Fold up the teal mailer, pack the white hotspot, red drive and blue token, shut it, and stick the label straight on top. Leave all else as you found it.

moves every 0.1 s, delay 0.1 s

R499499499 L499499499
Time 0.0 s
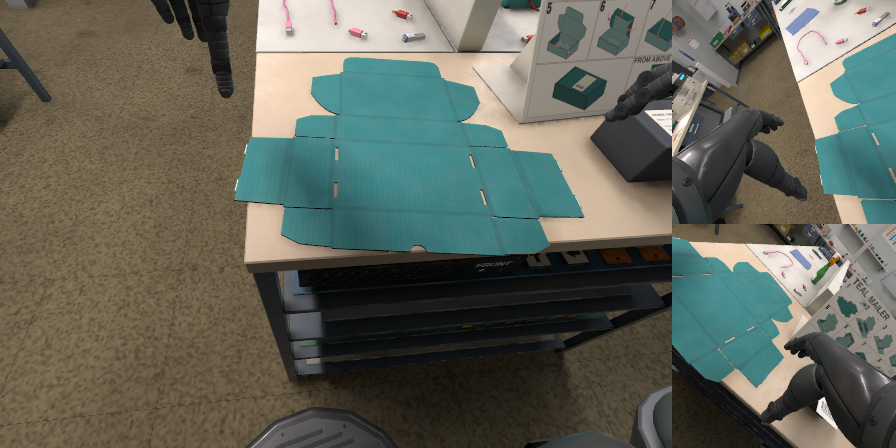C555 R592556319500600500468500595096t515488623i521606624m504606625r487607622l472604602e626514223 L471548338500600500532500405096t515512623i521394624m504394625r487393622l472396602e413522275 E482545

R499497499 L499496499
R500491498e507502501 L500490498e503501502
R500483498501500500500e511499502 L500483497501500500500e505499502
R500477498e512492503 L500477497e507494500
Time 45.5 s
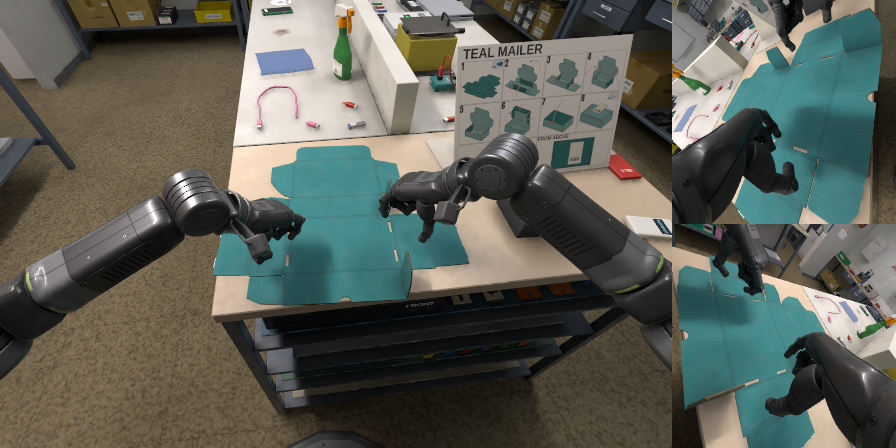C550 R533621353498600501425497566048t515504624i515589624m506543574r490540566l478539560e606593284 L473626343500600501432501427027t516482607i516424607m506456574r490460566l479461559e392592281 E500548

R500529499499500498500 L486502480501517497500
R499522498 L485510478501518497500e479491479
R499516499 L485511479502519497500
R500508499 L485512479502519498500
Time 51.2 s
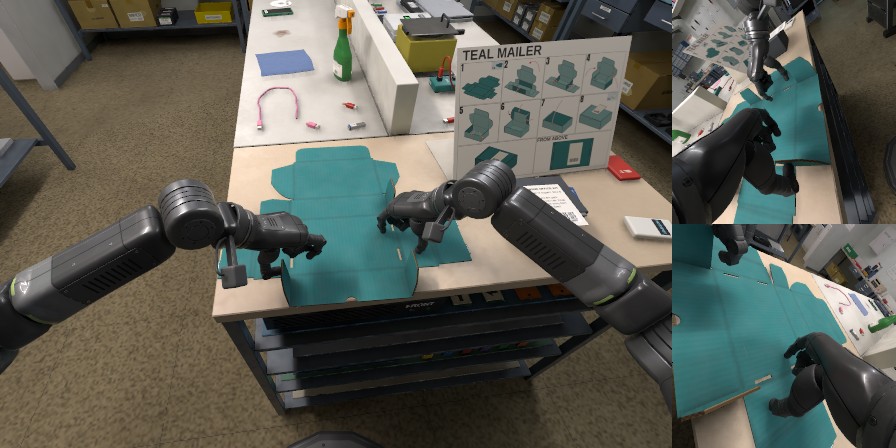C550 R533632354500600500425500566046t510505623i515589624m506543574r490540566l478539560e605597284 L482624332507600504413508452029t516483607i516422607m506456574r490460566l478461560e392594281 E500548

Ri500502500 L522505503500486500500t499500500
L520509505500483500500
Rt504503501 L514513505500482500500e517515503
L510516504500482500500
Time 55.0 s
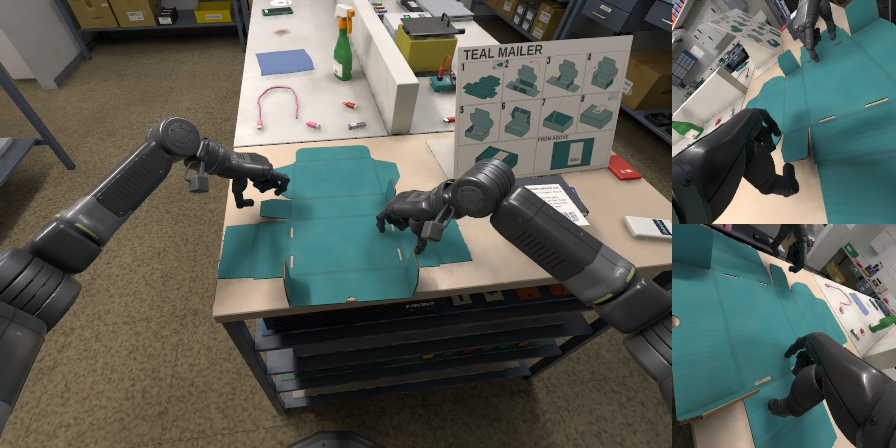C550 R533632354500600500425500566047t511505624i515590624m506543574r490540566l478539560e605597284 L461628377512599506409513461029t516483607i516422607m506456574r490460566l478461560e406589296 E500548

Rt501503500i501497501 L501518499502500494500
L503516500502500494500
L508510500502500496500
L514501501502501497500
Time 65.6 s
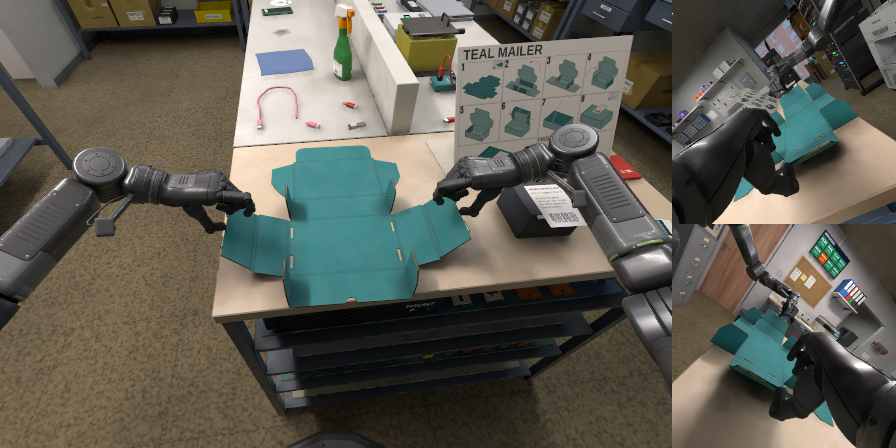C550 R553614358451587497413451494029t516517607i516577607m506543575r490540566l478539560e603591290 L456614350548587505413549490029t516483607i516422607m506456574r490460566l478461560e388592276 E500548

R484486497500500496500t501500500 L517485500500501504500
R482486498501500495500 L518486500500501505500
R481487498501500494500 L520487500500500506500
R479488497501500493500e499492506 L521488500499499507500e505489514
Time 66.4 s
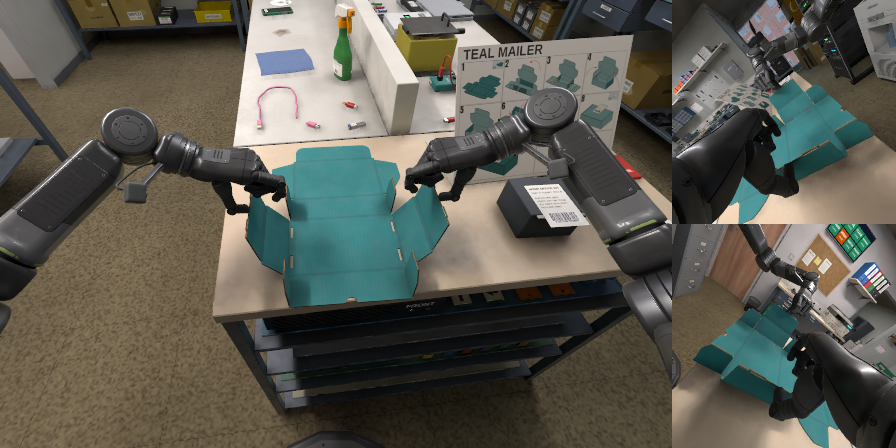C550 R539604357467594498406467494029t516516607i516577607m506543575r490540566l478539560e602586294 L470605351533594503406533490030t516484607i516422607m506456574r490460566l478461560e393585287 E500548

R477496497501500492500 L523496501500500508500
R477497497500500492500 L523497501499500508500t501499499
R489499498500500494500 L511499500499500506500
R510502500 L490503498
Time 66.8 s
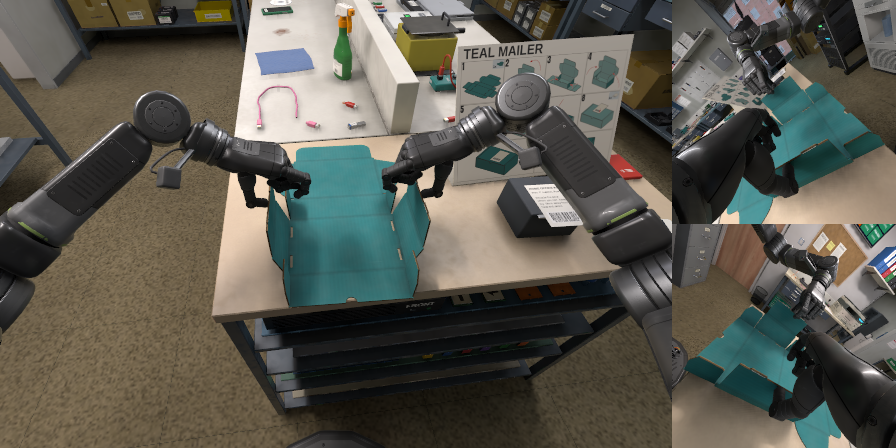C550 R530603356478598498403478493029t516516607i516577607m506543575r490540566l478539560e598584297 L479604351522598502403522490029t516483607i516422607m506456574r490460566l478461560e398582293 E500548

R528506501 L472506497
R533509501501500499500 L467509496501500501500t500501500
R532512501501500498500 L468512496500500502500
R531514502500500497500 L469514497500500503500
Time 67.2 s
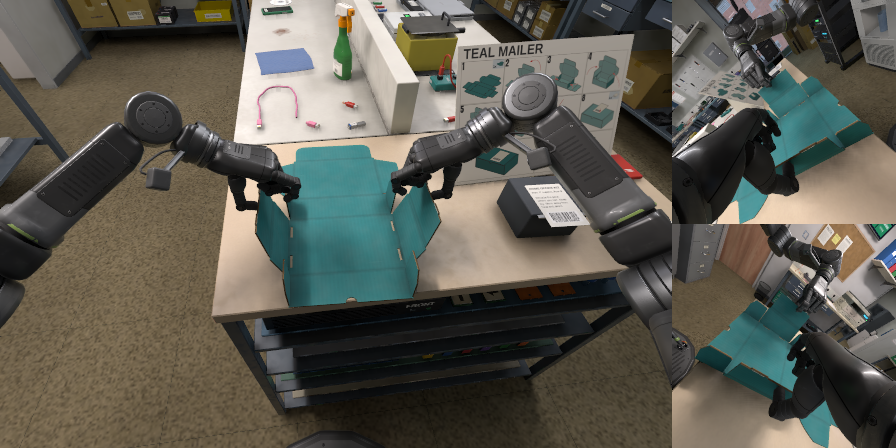C550 R540606357480598499402480493029t516516607i516577607m506543575r490540566l478539560e602584294 L469607351520598502403520490029t516483606i516422607m506456574r490460566l478461560e392582288 E500548

R529512502500500496500 L471512497499500504500
R528508501500500494500 L473507497499500506500e489492493
R516497500501500492500 L484497498499500508500
R498484498501500492500e500486506 L502484499500500508500
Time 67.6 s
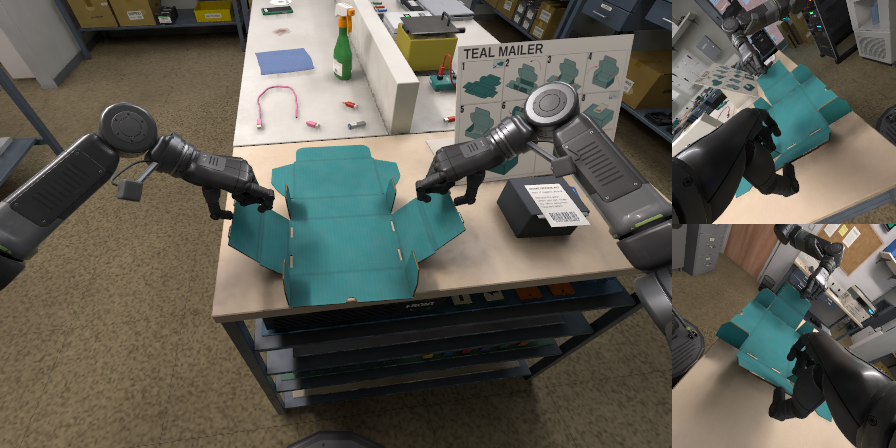C550 R552611358486599499401486493029t516517607i516577607m506543575r490540566l478539560e605583293 L457611349513599501401513490029t516483607i516422607m506456574r490460566l478461560e388580285 E500548

R488479498501500494500e497486508 L512480500500500505500
R491487499 L509487500
hold
hold
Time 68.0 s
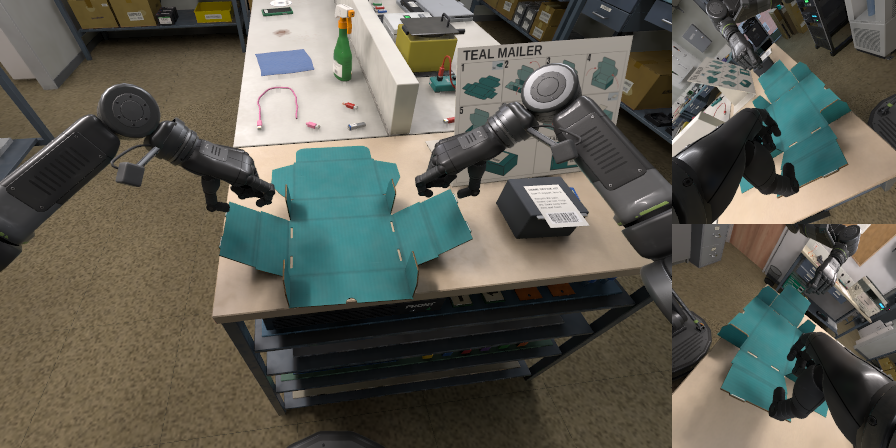C550 R549606358493600500400493493029t516517607i516577607m506543575r490540566l478539560e604580295 L460607350507600501401507489029t516483607i516422607m506456574r490460566l478461560e390578288 E500548

hold
hold
hold
L500498498
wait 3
R479503497500500499500t499494506i499506507 L505502492502500501500t500495500i500505500
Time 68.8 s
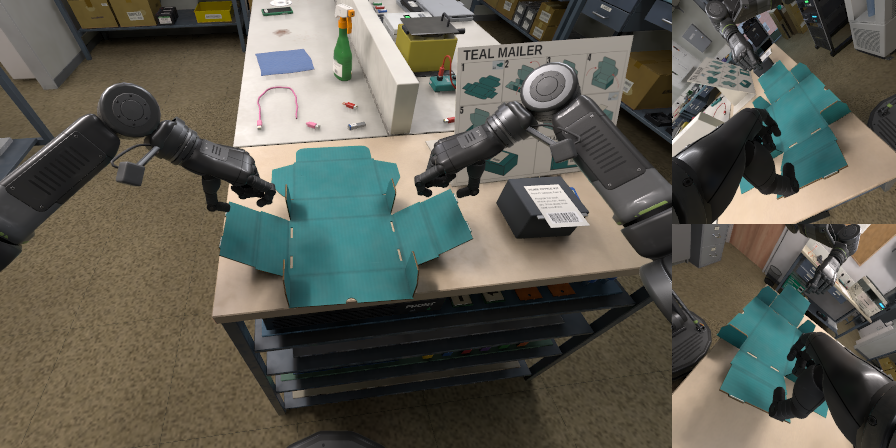C550 R549606358493600500400493493029t516517607i516577607m506543575r490540566l478539560e604580295 L460606350508600501401508489029t516483607i516422607m506456574r490460566l478461560e390578288 E500548

R458506496500501497500t499490513i499511515 L510505486504500502500i501510501
R445508494500500496500t499487516i499516517 L513507482505500502500i500505500
R446507495500501496500t498484511i500516510 L512506482505499502500t501497500i501505500
R447508495501501497500t501484505i501512503 L512506481505499502500i500503500
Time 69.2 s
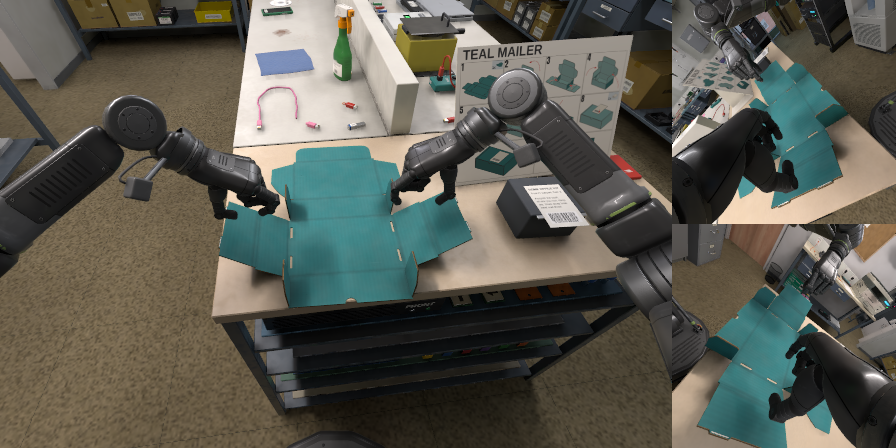C550 R533609356497600499400497493048t515505621i515593624m506543575r490540566l478539560e596582299 L464608345505600506401506490021t516479607i517430608m506456574r490460566l478461560e388579285 E500548

R448510495501501497500t501486500i501509499 L513507481505499502500
R453518495501500497500i500506498 L514507482505500502500t500498500
R461528496500500498500t499495499i500504499e476509507 L514507482505500502500t500499499i501502499r500500499
R474540497 L514506482505499502500t500495499i501506498m500500498r500500498l501499498
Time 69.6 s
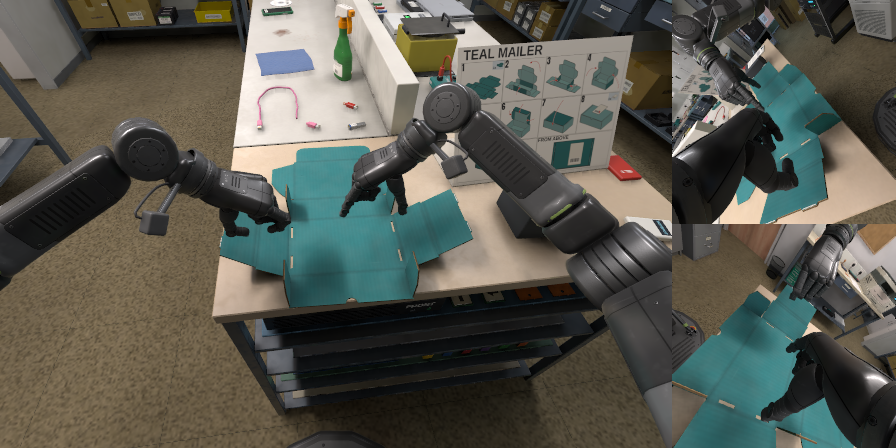C550 R513615355502600500400502494070t516489623i515604624m506543575r490540566l478539560e585585304 L469612338502599513401503489017t517476607i517432608m506456574r490460566l478461560e387581283 E500548

R487545498 L514506482505499502500t500499500i500501500m501500500r500501500l501500500
R496539498 L514506482505500501500t500497499i500502499m500500499r500500499l500500499
R501528499501500500500 L514507482505500502500t500500501i499497501m500500501r500500501l500500501
R503519499 L514506482506499502500
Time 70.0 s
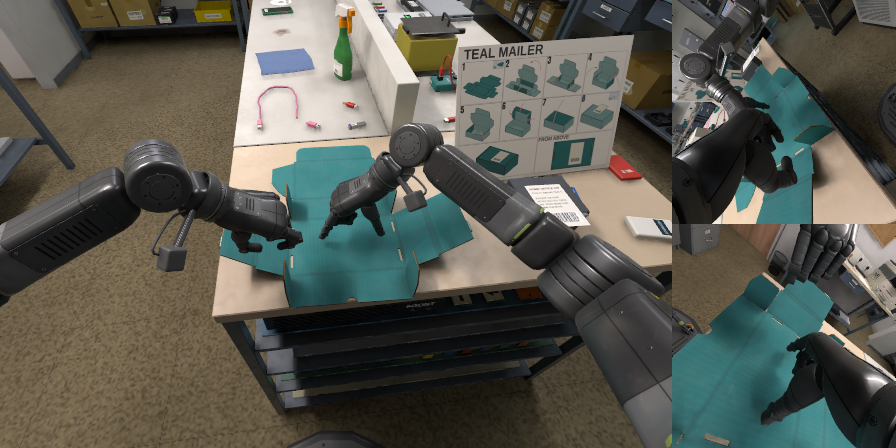C550 R508631354502600500400502494072t515487623i515606624m506543575r490540566l478539560e581591302 L474614331499598520401502489013t517473606i518435607m506456573r490460565l479461559e386582281 E500548

R503514499 L513506483505499502500t500501501
R503514499 L509504489503500501500i500499500
R503513499
Rt501501501i500498501
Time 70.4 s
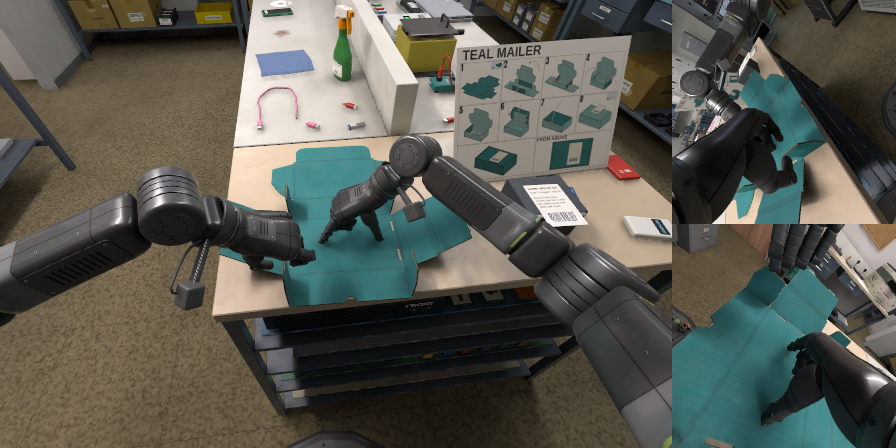C549 R508633356500600501400501494073t514487623i515607623m506543575r490540566l478539560e581592302 L478616327497597526401500488014t517474607i517433608m506456574r490460566l479461560e387584282 E500548

hold
Rt501502501
Ri500497501
hold
Rt502502501 L500501503
Ri501496502 L500501504
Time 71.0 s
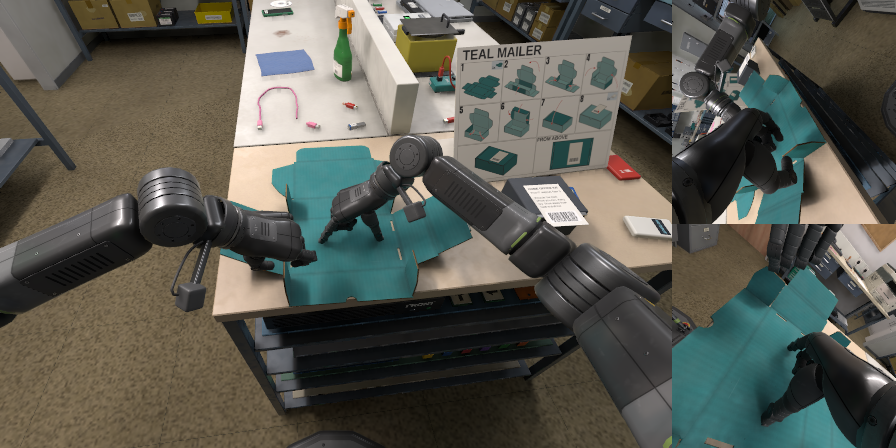C549 R508633355500600501400500494073t514487623i515607623m506543575r490540566l478539560e582592302 L478616327497597526401500488014t517474607i517433608m506456574r490460566l479461560e387584282 E500548

Rt502503501
hold
hold
Ri501496501 L501508498
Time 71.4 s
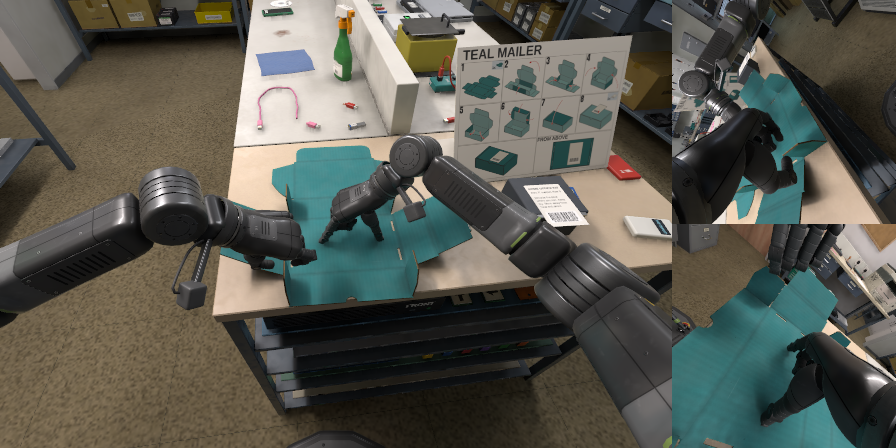C549 R508633355500600501400500494073t515486622i515606623m506543575r490540566l478539560e582592302 L478617328497597526401500488014t517474607i517433608m506456574r490460566l479461560e387584282 E500548

Rt502504501 L502516496
Rt502504502 L502521495
Rt502505502 L502519496
L502513498
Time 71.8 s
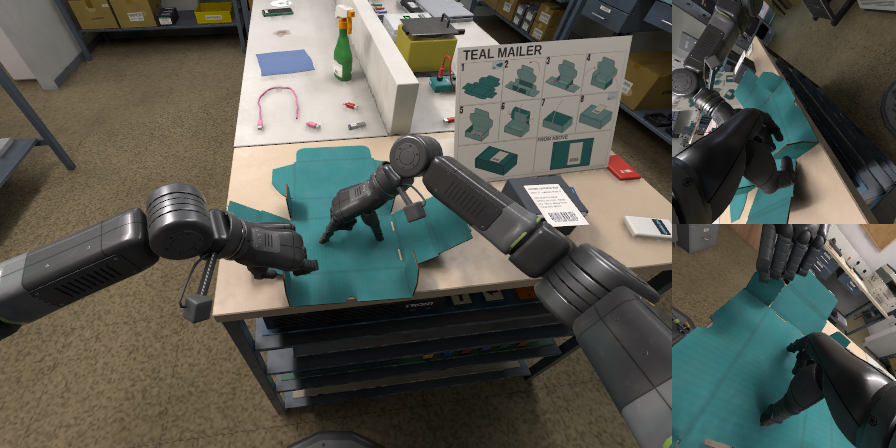C549 R508633355500600501400500494073t515486622i515605624m506543575r490540566l478539560e582592302 L479624326497597526401500488014t517474607i517433608m506456574r490460566l479461560e387588280 E500548

hold
Rt501506502
Ri500497501
hold
Rt501507502 Lt500495500i500505500
Rt502507502
Li501505500
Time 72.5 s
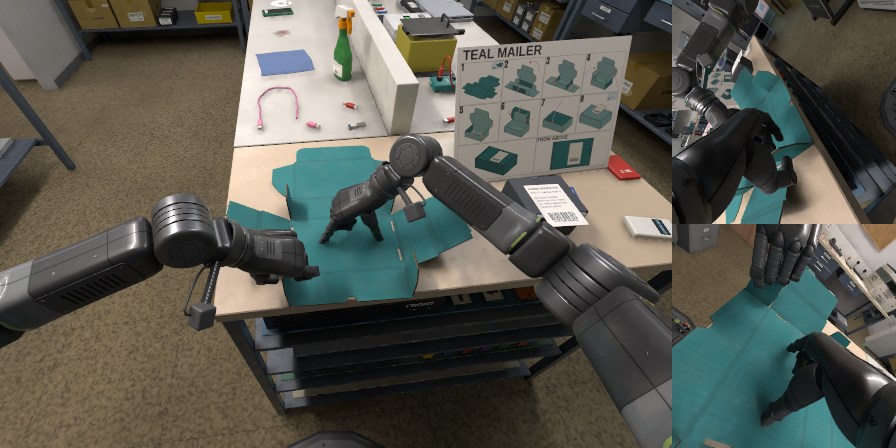C549 R508633355500600501400500494073t515487623i515605624m506543575r490540566l478539560e582592302 L479625326497597526401500488011t517472607i517435608m506456574r490460566l479461560e387588280 E500548

Ri501497501 L500500501i501505500
Li501505500
Rt502507502 Lt500498500i500505500
Rt502508502 Lt500497500i500505500
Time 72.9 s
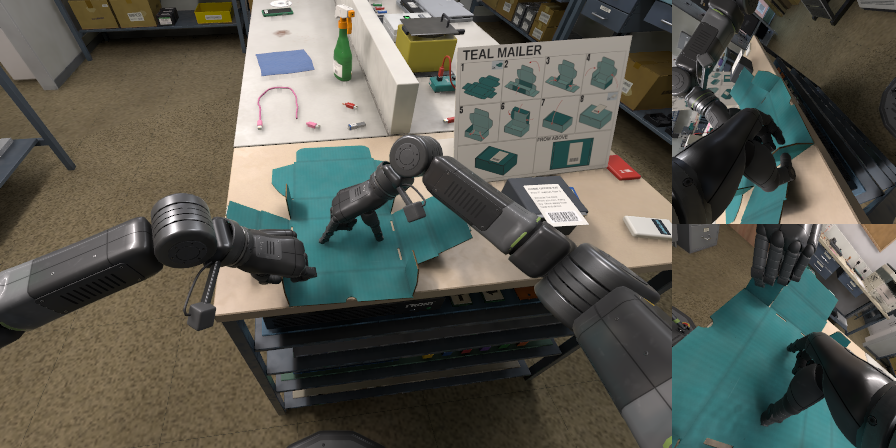C549 R508633355500600501400500494073t515487623i515606624m506543575r490540566l478539560e582592302 L479625325497597526401500488005t517469607i519441608m506456574r490460566l479461560e387588280 E500548

Lt500496500i500505500
Lt501496500i501505500
R503513499 Li501505500
Lt500500499i500501499
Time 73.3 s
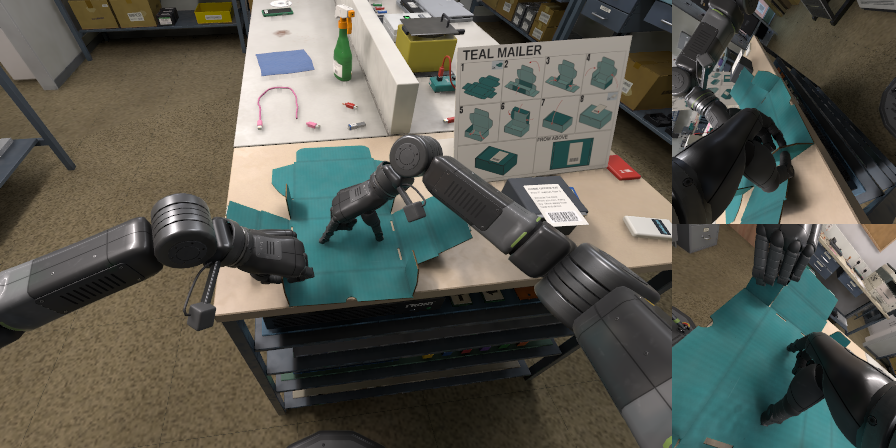C549 R508633355500600501400500494073t515487622i515606624m506543575r490540566l478539560e582592302 L479625325497597526401500488000t517465607i519446608m506456574r490460566l479461560e387588280 E500548

Lt500498497i500502497m500500498r500500498l500500498
L500499503496500500500t501494496i501505496m500500497r500500497l500500497
Rt501507502 L500496508488500499500t501492495i501506496m500500497l501500497
Rt501506501i500498500 L500494512482500498500m500500497r500500497l501499497
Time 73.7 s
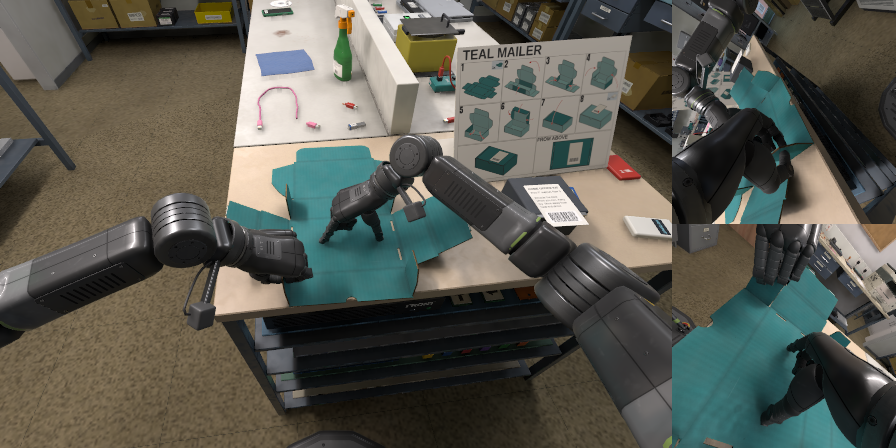C549 R508633355500600501400500494073t515487622i515606624m506543575r490540566l478539560e582592302 L479625326497597522401500488000t517464606i520449606m506456572r490460564l479461558e388588281 E500548

Rt501505501i500498500 L499493515480500497500t501491496i501507497m500500497r500500497
L499494516480500497500m500500497l500500498
Ri500499500 L499494518480500498500m500500497r500500497l500500498
L498496521480500498500m500500497l500500498
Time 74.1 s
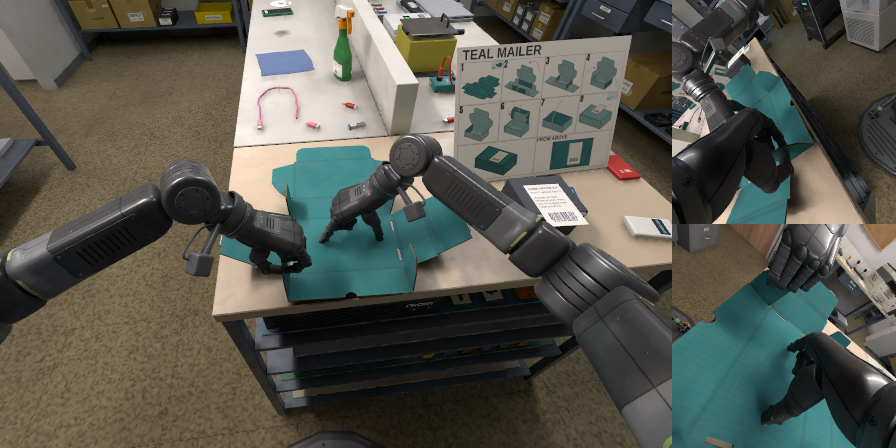C549 R508633355501600501400501494073t515487622i515606623m506543575r490540566l478539560e581592302 L479623330501600495401500488000t518463606i519449607m506456569r490460561l479460555e394587288 E500548

Ri501499500 L498498524480499498500
L498500525484499498500i502508495m500500497r500499497l500499498
Ri502499500 L498503525488500499500
Ri502500500 L498506525492500500500
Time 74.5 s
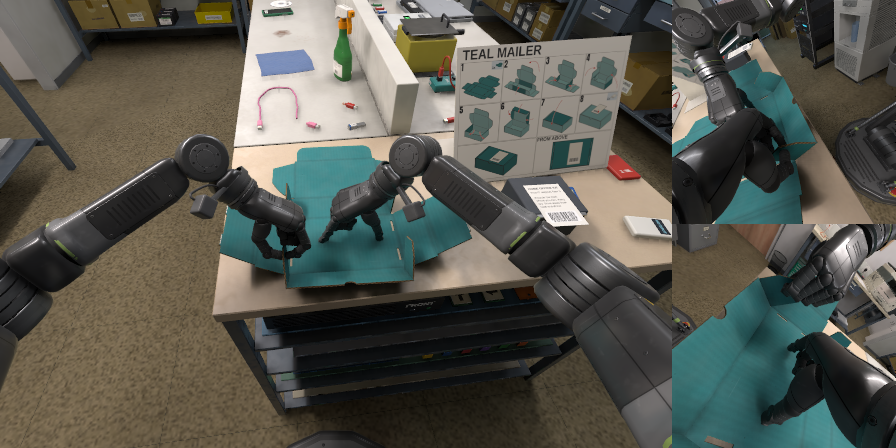C549 R508633355501600501400501494073t515488622i514607623m506543575r490540566l478539560e581592302 L478622337504595470401501488000t518463606i519449607m506456565r491459558l479459553e402586295 E500548

L498509523496500500500m500499498r499499499l500499499
Rt502504501 L498512521
Ri502500500 L497514520502500501500
L498512515504500501500r500498499
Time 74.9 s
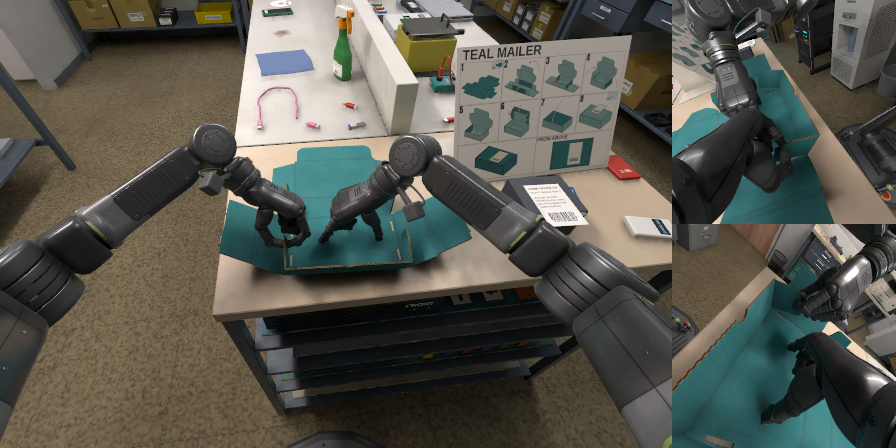C549 R508633356501600501400501495072t515488623i515607623m506543575r490540566l478539560e581592302 L477626344505593465401501488000t518463606i519449607m506455563r490458556l478458551e408587299 E500548

L499507509503499501500
L499503504
hold
hold
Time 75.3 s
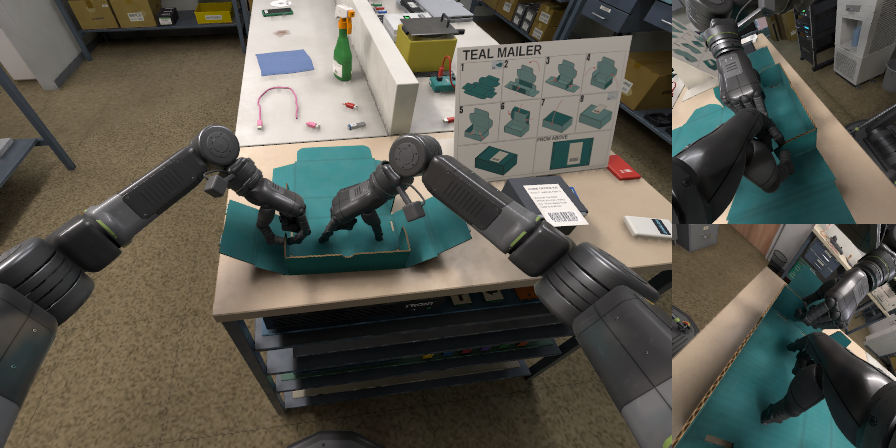C549 R508633356501600501400501495072t515488623i515608623m506543575r490540566l478539560e581592302 L477628347504594467401501488000t519463606i519449607m506455563r490457556l478458551e409587299 E500548

L500501503
Rt501504500
Ri501500499
hold
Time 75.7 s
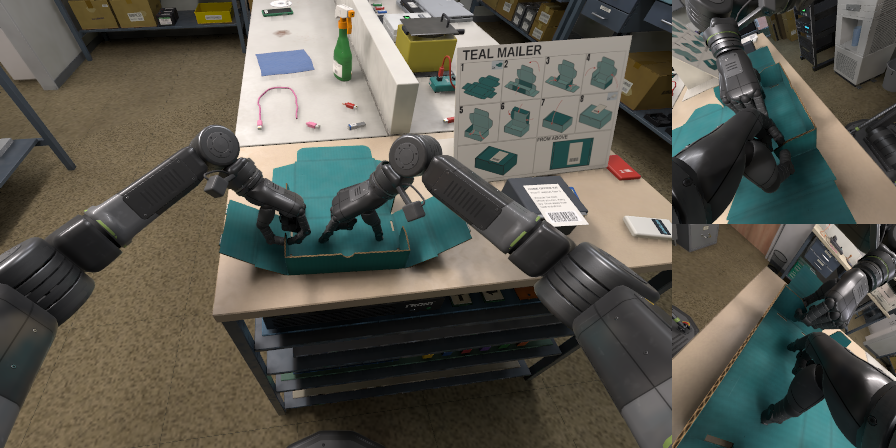C549 R508633356501600501400501495072t515488622i515608623m506543575r490540566l478539560e581592302 L477628347504594467401500488000t519463606i519449607m506455563r490457556l478458551e409587299 E500548

Rt503505501 L500500501500500500500
Rt502505502
hold
Rt501505502
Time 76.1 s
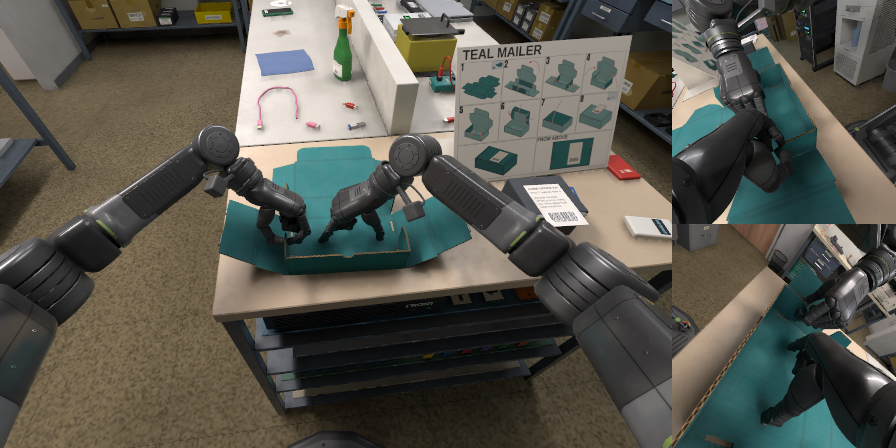C550 R508633355501600501400501494073t516488622i515608623m506543575r490540566l478539560e581592302 L477628347505594467401501488000t518463606i519449607m506455563r490457556l478458551e409587299 E500548

Lt499494497i501507496
Rt501505501 Lt500498499i501503499
Lt500501500i499499500
Ri502501499 Lt499501500
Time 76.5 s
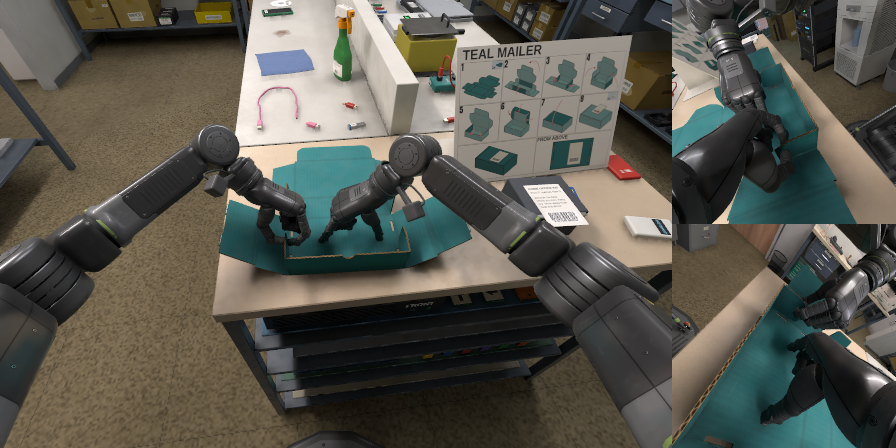C550 R508633355501600501400501494072t515488623i515608623m506543575r490540566l478539560e581592302 L477628347505594467401501488000t519464606i521449607m506455563r490457556l478458551e409587299 E500548

Lt499502500i498498500
Lt500503500i499497500
Rt500504500 Lt500505501i499493500m500500501r500501501l500500501
Lt499508500i498487500m500502504r500502504l501502503
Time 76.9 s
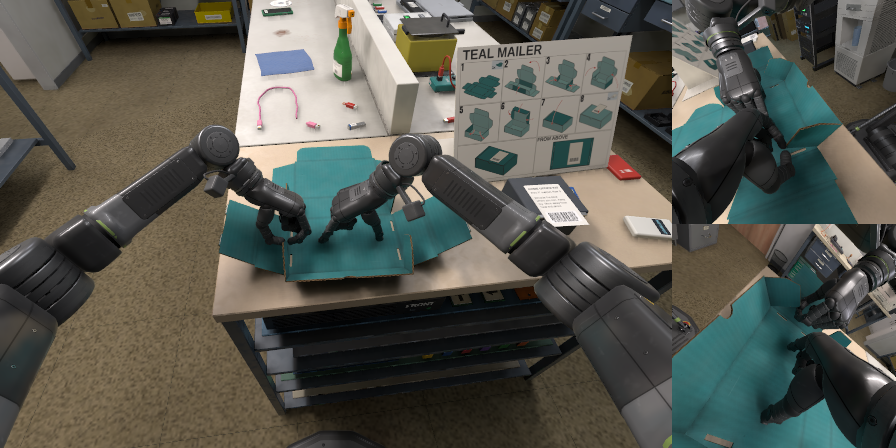C550 R508633355501600501400502495072t516488623i516608623m506543575r490540566l478539560e581592302 L477628347504594467401500488002t519467606i519445607m506455563r490457556l478458551e409587299 E500548

Lt499508500i499487501m500503506r500501503l500501503
Lt499504500i499491501m500502508r500502506l501502505
Ri501500500 Lm500500506r500501504l500501503
Lm500499505r500500504
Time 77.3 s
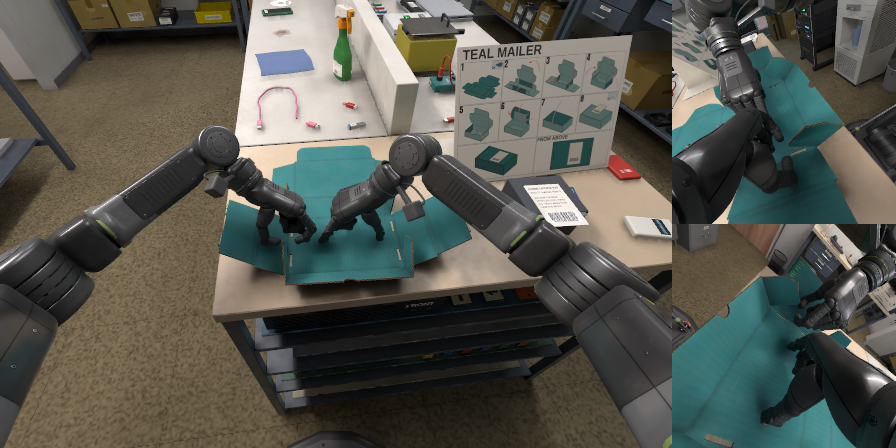C550 R508633355501600501400502495073t516488622i516608623m506543575r490540566l478539560e581592302 L477628347504594467401500488014t518474606i517433608m506457571r490459562l479460556e409587299 E500548

Ri500500499 L500498501501500500500r500500503l500500502
L499490504506500501500
Rt499504501 L497480508513500502500r500500502
L496477514517501502500r500500502l500500502
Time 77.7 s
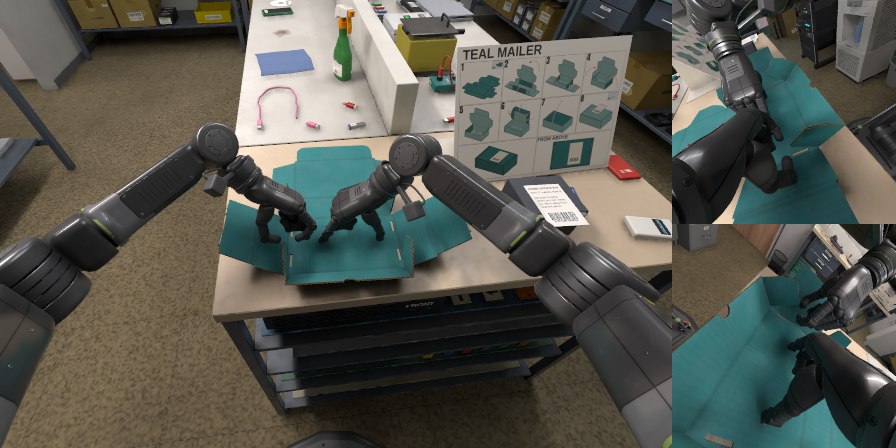C550 R508633355502600501400502494073t516488622i515608623m506543575r490540566l478539560e581592302 L477625349503597476401500488014t518474607i517432608m506457574r490459565l478460558e407585298 E500548

L496480519517501502500
L497486527517500502500
L498492534517500502500l501500500
L498495538517500502500
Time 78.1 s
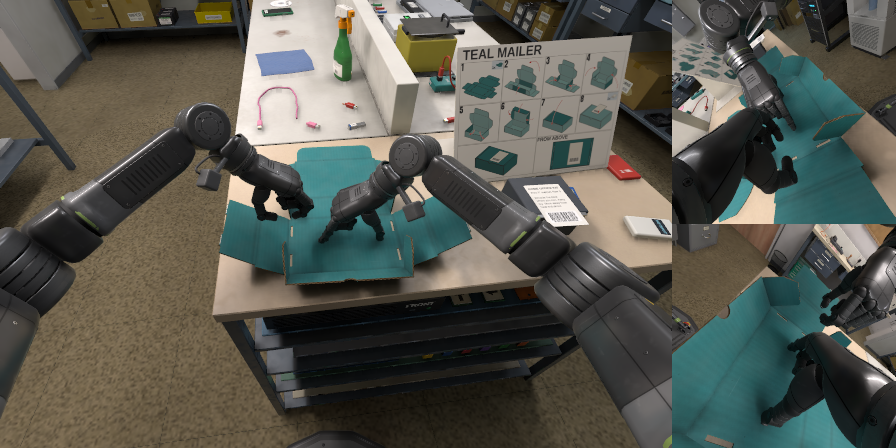C550 R508633355501600501400501495073t515488622i515608623m506543575r490540566l478539560e581592302 L475619360500600500401500489014t518474607i517432608m506457574r490459566l478461560e406582300 E500548

L497496539517500502500
L497496539518500502500
Ri501500500 L497496537517500502500
L498497525512500501500
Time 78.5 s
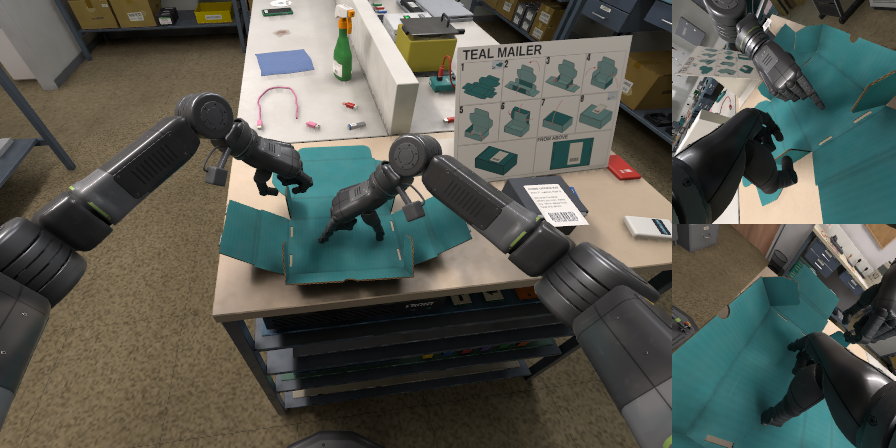C550 R508633355501600501400501495073t515488622i515608623m506543575r490540566l478539560e581592302 L474617376497597523401500489014t518474607i517432608m506457574r490459566l479461559e409581302 E500548

Ri502500500
hold
hold
hold
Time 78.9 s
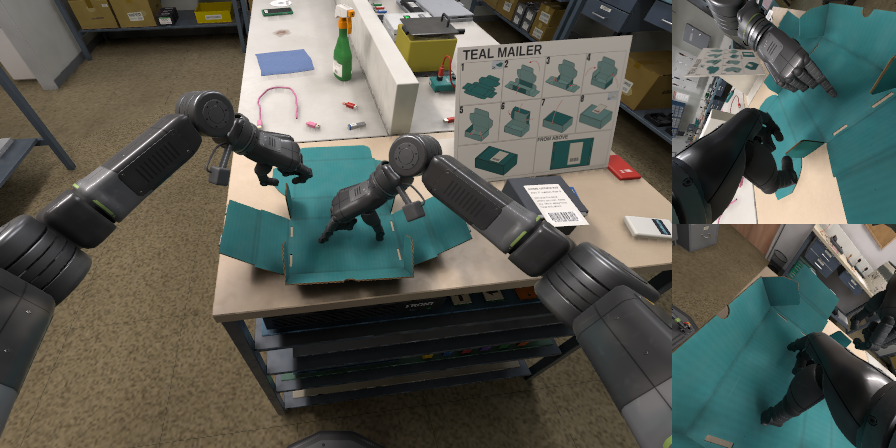C550 R508633355501600501400501495073t515488622i515608623m506543575r490540566l478539560e581592302 L474617379497596528401500489014t518474607i517432608m506457574r490459566l479461559e410581302 E500548

hold
L500500499
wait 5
Rt499505501
hold
Ri501500500 L500501501
L501507503e502499502
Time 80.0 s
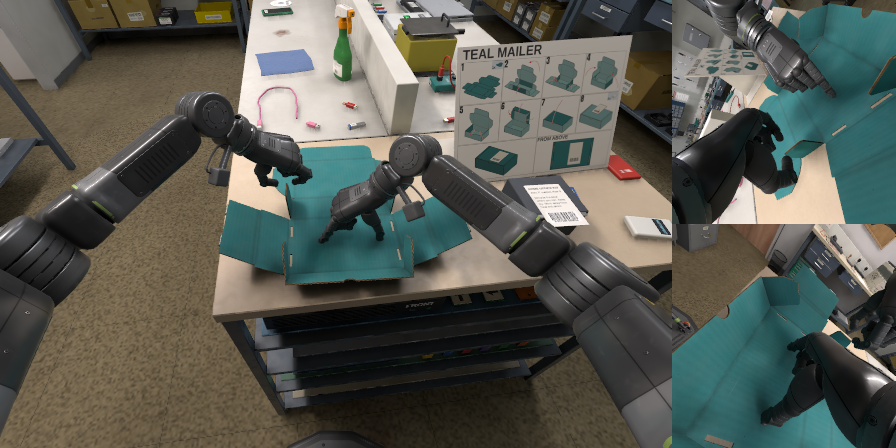C550 R508633355501600501400501495073t515488622i515608623m506543575r490540566l478539560e581592302 L473617379497596528401500489014t518474607i517432608m506457574r490459566l479461559e410581302 E500548

L501515506
L501520508
L501520508
Rt498505501 L501513505
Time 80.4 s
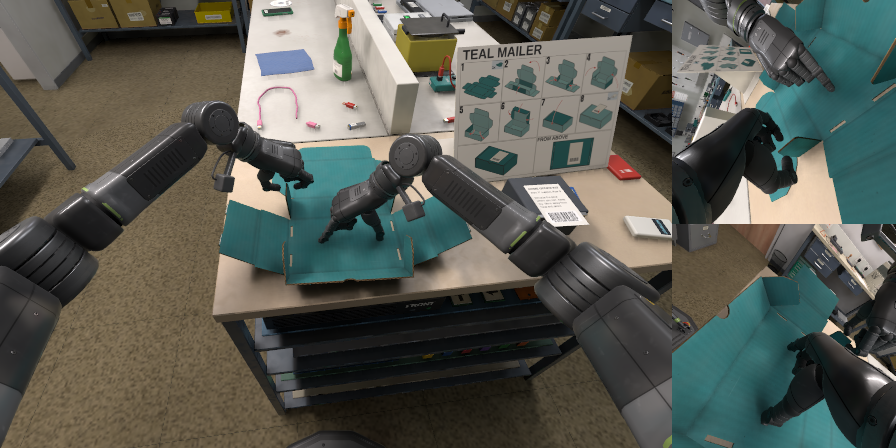C550 R508633355501600501400501495073t515488622i515608623m506543575r490540566l478539560e581592302 L474624381497596527401500489014t518474607i517432608m506457574r490459566l479461559e412583303 E500548

hold
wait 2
L500500501
Ri500500499
Lt500495500i500505500
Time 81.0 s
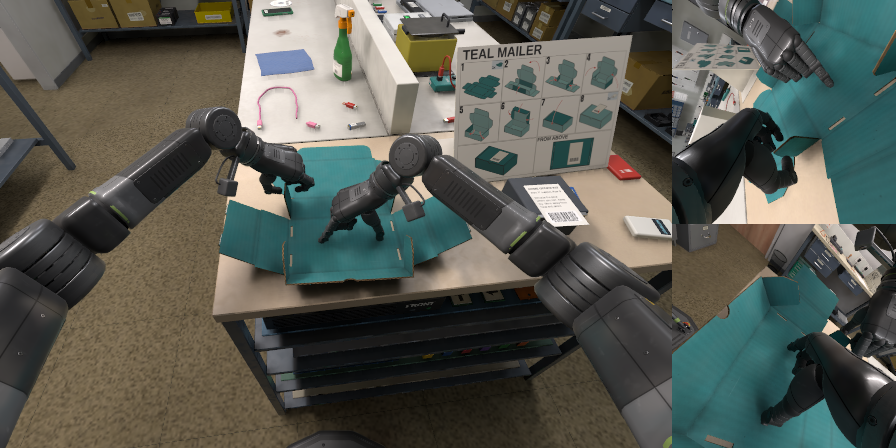C550 R508633355501600501400501495073t515488622i515608623m506543575r490540566l478539560e581592302 L474625382497596528401500489014t518474607i517432608m506457574r490459566l479461559e413583303 E500548

hold
Li501505500
Lt500498500i501505500
Ri501500500 Li501505500
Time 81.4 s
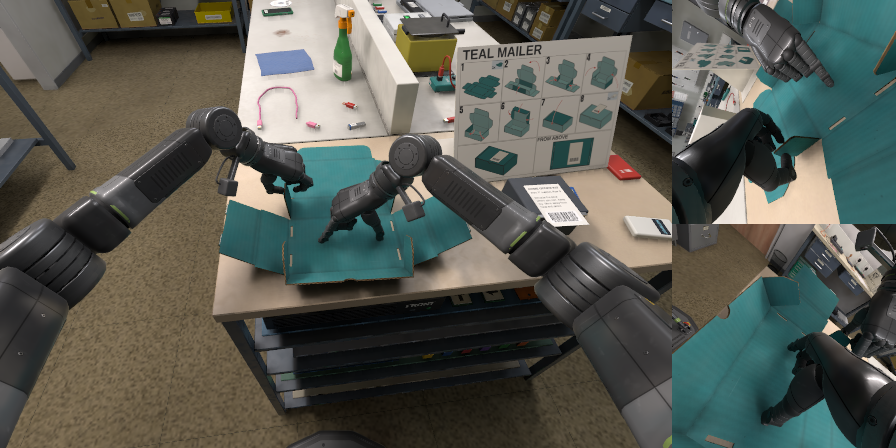C550 R508633355501600501400501495073t515488622i515608623m506543575r490540566l478539560e581592302 L474625382497596528401500489007t518469607i518437608m506457574r490459566l479461559e413583303 E500548

Lt500499500i500505500
Lt500497500i500505500
Lt500496500i500505500
L500500500t500496500i501505500
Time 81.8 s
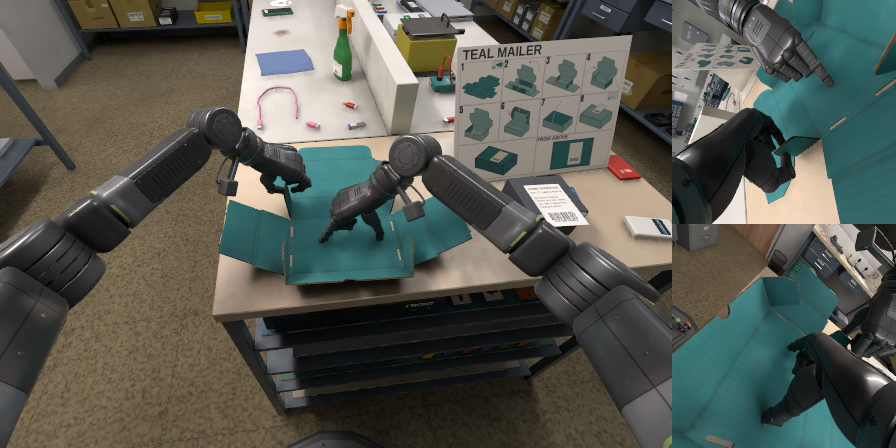C550 R508633355501600501400501495073t515488622i515608623m506543575r490540566l478539560e581592302 L474625382497596528401500489002t517467607i518443608m506457574r490459566l479461559e413583303 E500548

Ri502500500 Lt500497499i501505499
Lt500500499i500502499r500500499
Lt501497497i501503497m500500498r500500498l500500498
Rt499505501 L500499498502500500500t501494496i501505496m500500497r500500497
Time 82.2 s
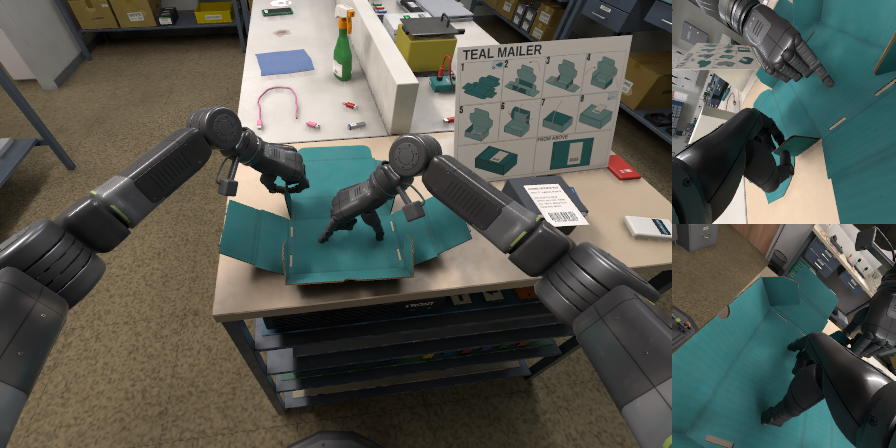C550 R508633355501600501400501495073t515488622i515608623m506543575r490540566l478539560e581592302 L474625382497596528401500489000t517465607i519448608m507456574r490459566l479461559e413583303 E500548

L500495492509500501500t501492496i501506496m500500497r500500497l500500497
L501492486514500502500t501491496i501507497m500500497r500500497
L501491482516500502500m500500497r500500497l501499498
L502493479514500501500t501491496i502508496m500500497r500500497l501499498
